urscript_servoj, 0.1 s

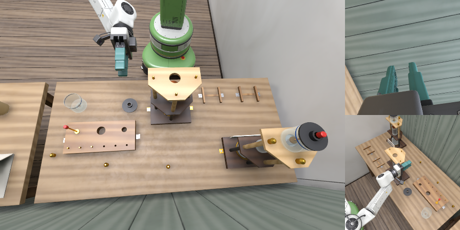R joints 90 81 -121 121 -56 -36 37, 838 -133 1116, 99 14 0, 0 0 100, 22. Torso joints 475. Base. Camera 1114 17 1541, -31 4 -95, -7 100 7
servoj([1.5673, 1.4056, -2.1071, 2.1091, -0.9753, -0.6253, 0.6378])
rq_move(196)
set_torso([0.475])
set_base([0.000, 0.000, 0.0000])

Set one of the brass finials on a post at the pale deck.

set_base([0.037, -0.047, 0.0002])
